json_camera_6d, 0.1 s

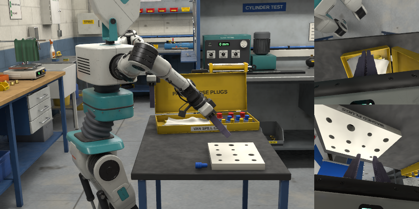R 285 117 1597, 65 71 28, -17 -22 96, 39. L -25 4 2017, 3 98 22, 1 -22 98, 3. Base. Camera 576, -3 -97 -22
{"right": {"position": [0.285, 0.117, 1.597], "rotation": [-0.742, 0.670, 0.027, -0.167, -0.223, 0.960], "gripper": 0.039}, "left": {"position": [-0.025, 0.004, 2.017], "rotation": [-1.000, 0.025, 0.011, 0.006, -0.219, 0.976], "gripper": 0.003}, "base": [0.000, 0.000, 0.000]}

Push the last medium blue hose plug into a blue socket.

{"right": {"position": [0.260, 0.131, 1.557], "rotation": [-0.758, 0.646, 0.090, -0.073, -0.221, 0.972], "gripper": 0.039}, "left": {"position": [-0.025, 0.004, 2.017], "rotation": [-1.000, 0.025, 0.011, 0.005, -0.220, 0.976], "gripper": 0.006}, "base": [0.000, 0.000, 0.000]}
